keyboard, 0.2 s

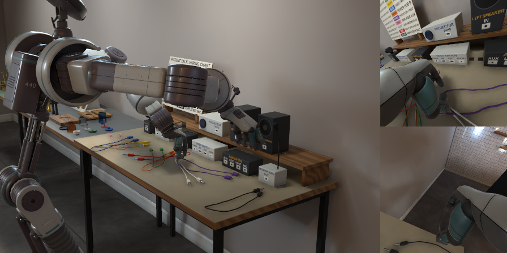R 225 530 1672, 21 97 15, 58 0 -81, 20, tips 24 30 133, 25 87 135, 9 54 93. L -33 731 2161, 19 98 -5, -26 0 -97, 10, tips 24 -37 133, 26 -79 135, 8 -55 93. Base. Camera 1571, 0 26 97, 100 0 0

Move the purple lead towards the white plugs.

L> d11 f6 w1 e6
